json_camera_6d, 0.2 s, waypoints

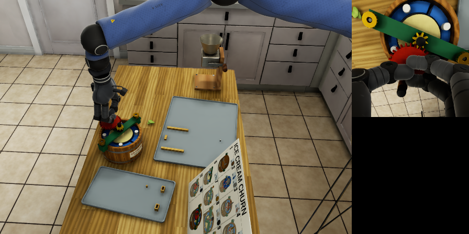R -250 1 1178, 2 72 69, -32 66 -68, 0, tips 0 -6 154, 15 3 157, -15 3 155. Base. Camera 947, 1 -74 -67
{"arm": {"position": [-0.250, 0.001, 1.178], "rotation": [0.946, 0.211, -0.244, -0.323, 0.657, -0.681], "gripper": 0.000, "thumb": [0.000, -0.006, 0.154], "index": [0.015, 0.003, 0.157], "middle": [-0.015, 0.003, 0.155]}, "base": [0.000, 0.000, 0.000]}

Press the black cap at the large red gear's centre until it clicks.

{"arm": {"position": [-0.250, -0.002, 1.177], "rotation": [0.946, 0.204, -0.250, -0.322, 0.657, -0.681], "gripper": 0.025, "thumb": [0.000, -0.029, 0.160], "index": [0.015, 0.029, 0.160], "middle": [-0.015, 0.026, 0.160]}, "base": [0.000, 0.000, 0.000]}
